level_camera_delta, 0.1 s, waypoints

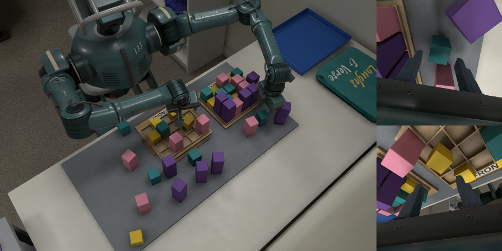R -1 955 668, 14 93 33, -97 19 -13, 57. L 301 979 682, -1 100 -1, 37 0 -93, 57. Base. Camera 1075, 1 85 53, 100 -1 0

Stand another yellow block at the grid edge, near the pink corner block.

R501507497484469501500 L500500500500501499500 B500500500
